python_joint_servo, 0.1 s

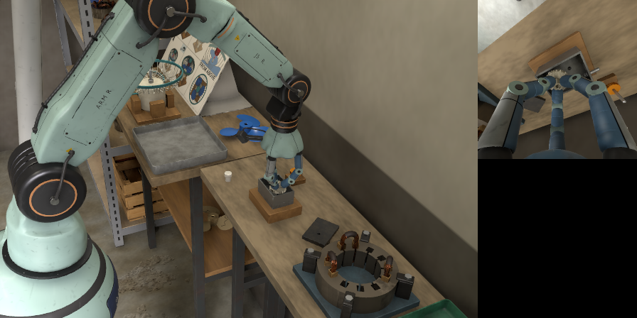R joints -16 23 102 -2 47 -25, 449 136 934, -2 1 -100, 74 68 -1, 9, tips 0 -11 146, 11 7 146, -11 7 146. Torso joints 255. Base. Camera 143 -825 1659, 18 81 -55, 98 -20 2
arm.servo_j([-0.281, 0.401, 1.789, -0.041, 0.820, -0.439])
arm.gripper.move(0.009)
arm.move_thumb(0.000, -0.011, 0.146)
arm.move_index(0.011, 0.007, 0.146)
arm.move_middle(-0.011, 0.007, 0.146)
torso.move(0.255)
base.move(0.000, 0.000, 0.000)

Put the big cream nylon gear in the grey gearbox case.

arm.servo_j([-0.279, 0.410, 1.791, -0.041, 0.808, -0.440])
arm.gripper.move(0.000)
arm.move_thumb(0.000, -0.006, 0.144)
arm.move_index(0.004, 0.003, 0.143)
arm.move_middle(-0.005, 0.004, 0.143)
